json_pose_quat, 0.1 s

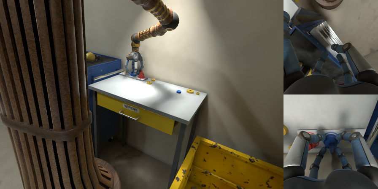R 736 -104 908, 0 0 -100, 87 50 0, 54, tips 0 -38 179, 38 -1 179, 0 36 179, -36 0 179. L 398 339 1033, 0 0 -100, -99 14 0, 20, tips 0 14 179, 140 0 161, 0 -26 179, -45 0 179. Base. Camera -623 -560 1342, 88 24 -41, 30 -95 8
{"right": {"position": [0.736, -0.104, 0.908], "rotation": [0.002, 0.501, 0.866, 0.000], "gripper": 0.054, "thumb": [0.000, -0.038, 0.179], "index": [0.038, -0.001, 0.179], "middle": [0.000, 0.036, 0.179], "ring": [-0.036, 0.000, 0.179]}, "left": {"position": [0.398, 0.339, 1.033], "rotation": [0.000, -0.656, 0.755, -0.001], "gripper": 0.020, "thumb": [0.000, 0.014, 0.179], "index": [0.140, 0.000, 0.161], "middle": [0.000, -0.026, 0.179], "ring": [-0.045, 0.000, 0.179]}, "base": [0.000, 0.000, 0.000]}

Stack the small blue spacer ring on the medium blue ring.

{"right": {"position": [0.736, -0.104, 0.909], "gripper": 0.057, "index": [0.039, 0.000, 0.179], "middle": [0.000, 0.038, 0.179], "ring": [-0.039, 0.000, 0.179]}, "left": {"middle": [0.000, -0.025, 0.179], "ring": [-0.045, 0.000, 0.180]}}
